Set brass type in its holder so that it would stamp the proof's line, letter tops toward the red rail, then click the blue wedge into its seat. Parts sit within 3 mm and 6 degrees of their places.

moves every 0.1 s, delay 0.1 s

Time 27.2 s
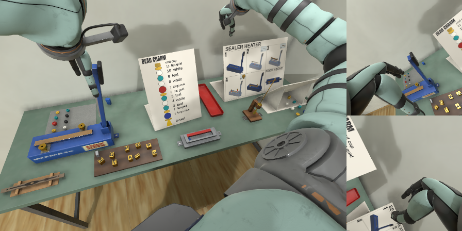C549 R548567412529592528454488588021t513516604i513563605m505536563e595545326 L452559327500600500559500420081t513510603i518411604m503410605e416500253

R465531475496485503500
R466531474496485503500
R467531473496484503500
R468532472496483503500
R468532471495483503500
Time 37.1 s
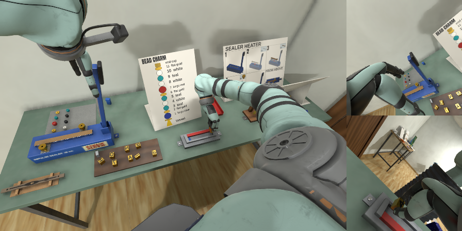C549 R547650362506598482529481406009t513524604i513553605m506538553e570580336 L452559327500600500559500420081t513510603i518411604m503410605e416500253

R498507498
R499507498500498500500
R500506499501499500500
R499504499
R499501499
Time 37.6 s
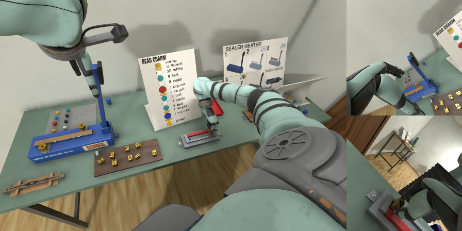C549 R547654362506598482531481407009t513524604i513553605m506538553e568583336 L452559327500600500559500420081t513510603i518411604m503410605e416500253

R500499501
R499499501502500501500
R499500498506500502500
R501501496509500503500
R502503495511500503500
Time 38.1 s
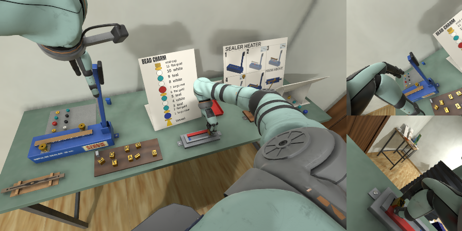C549 R547655362504599490531490406009t513525604i513554605m506538553e572584334 L452559327500600500559500420081t513510603i518411604m503410605e416500253

R502503495511500503500
R502501497507500503500
R502500498
R502500499
R502500499
